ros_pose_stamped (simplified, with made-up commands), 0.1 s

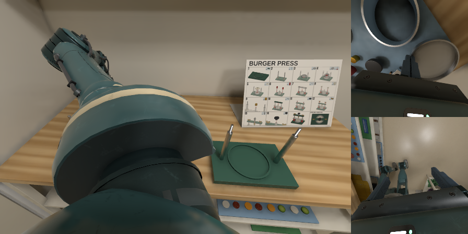R 307 -281 263, 0 0 -100, 0 -100 0, 110. L -72 792 65, 0 -1 -100, -14 99 -1, 1. Base. Head 72 39. Camera 55 82 482, 23 74 -64, 95 -30 0
right_pose: {position: {x: 0.3070, y: -0.2808, z: 0.2629}, orientation: {x: -1.000, y: 0.000, z: 0.000, w: 0.000}}
right_gripper: {position: 0.1100}
left_pose: {position: {x: -0.0719, y: 0.7916, z: 0.0647}, orientation: {x: -0.073, y: 0.997, z: -0.003, w: 0.000}}
left_gripper: {position: 0.0011}
base: {forward: 0.0000, left: 0.0000, turn_left: 0.000}
head: {pan: 1.263, tilt: 0.688}

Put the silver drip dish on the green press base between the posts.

right_pose: {position: {x: 0.3070, y: -0.2813, z: 0.2630}, orientation: {x: -1.000, y: 0.000, z: 0.000, w: 0.000}}
left_pose: {position: {x: -0.0622, y: 0.7809, z: 0.0940}, orientation: {x: -0.040, y: 0.999, z: 0.000, w: -0.001}}
left_gripper: {position: 0.0000}
